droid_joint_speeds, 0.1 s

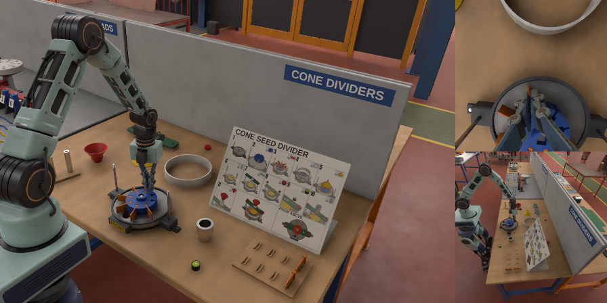R joints -15 40 -7 112 9 29 -21, 476 75 909, 0 0 -100, 38 -93 0, 2. Torso joints 449. Base. Camera -275 -724 1714, 72 46 -52, 56 -83 5

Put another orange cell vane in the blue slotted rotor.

[0.00, 0.01, 0.00, -0.02, 0.00, 0.02, 0.01, 0.86, -0.001, 0.000, 0.000, 0.00]
